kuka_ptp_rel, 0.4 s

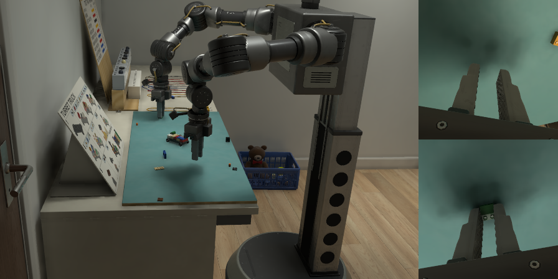R joints 93 31 -127 83 -55 7 -13, 567 -315 31, 0 0 -100, -40 -92 0, 15. L joints 91 32 -113 112 -69 -7 -43, 458 227 68, -1 0 -100, -53 -85 0, 22. Torso joints 761. Base. Camera 610 1610 668, -13 -92 -36, -99 12 4

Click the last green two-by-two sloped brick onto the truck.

R: PTP_REL {A1 0.93, A2 -0.19, A3 0.61, A4 1.20, A5 -1.05, A6 0.01, A7 1.32}
R: GRIP(0.0)
L: PTP_REL {A1 -0.04, A2 0.03, A3 -0.02, A4 -0.03, A5 0.04, A6 -0.03, A7 -0.07}
